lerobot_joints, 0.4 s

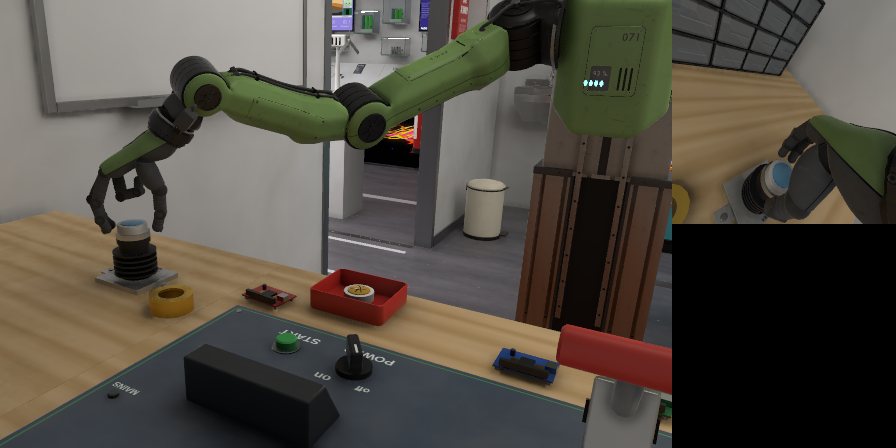R joints 53 35 49 -76 35, 628 -570 941, 0 0 -100, 51 -86 0, 56, tips 15 12 124, 24 82 126, 6 83 125, -10 42 61. Torso joints 680. Camera 1162 62 1185, -84 -46 -30, -49 87 2
{"j1.pos": 53.5, "j2.pos": 35.5, "j3.pos": 48.7, "j4.pos": -76.1, "j5.pos": 34.9, "grip.pos": 58, "thumb_x.pos": 15.3, "thumb_y.pos": 11.6, "thumb_z.pos": 124.5, "index_x.pos": 24.1, "index_y.pos": 82.1, "index_z.pos": 125.7, "middle_x.pos": 6.2, "middle_y.pos": 82.8, "middle_z.pos": 125.2, "ring_x.pos": -9.9, "ring_y.pos": 41.5, "ring_z.pos": 61.1, "t1.pos": 680.4}

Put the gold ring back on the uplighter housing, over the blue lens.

{"j1.pos": 54.8, "j2.pos": 35.4, "j3.pos": 51.7, "j4.pos": -79.5, "j5.pos": 31.6, "grip.pos": 59, "thumb_x.pos": 15.5, "thumb_y.pos": 11.7, "thumb_z.pos": 124.5, "index_x.pos": 24.1, "index_y.pos": 82.6, "index_z.pos": 125.6, "middle_x.pos": 6.1, "middle_y.pos": 82.4, "middle_z.pos": 125.1, "ring_x.pos": -9.9, "ring_y.pos": 40.5, "ring_z.pos": 65.6, "t1.pos": 680.4}
